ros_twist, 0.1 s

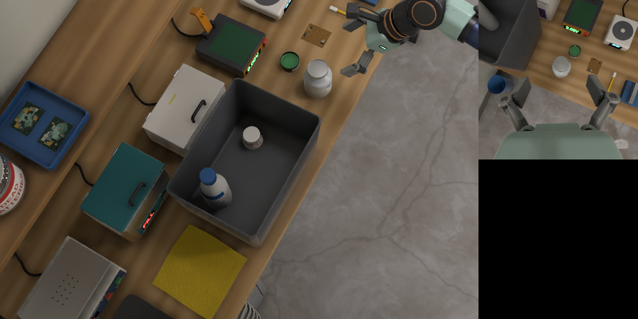R 399 15 196, 58 27 -77, 42 -91 0, 96. Camera 149 627 1392, 26 -23 -94, -86 -50 -11

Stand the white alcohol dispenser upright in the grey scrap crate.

twist: {linear: {x: 0.000, y: 0.001, z: -0.039}, angular: {x: 0.00, y: 0.00, z: 0.00}}
gripper: {position: 0.096}
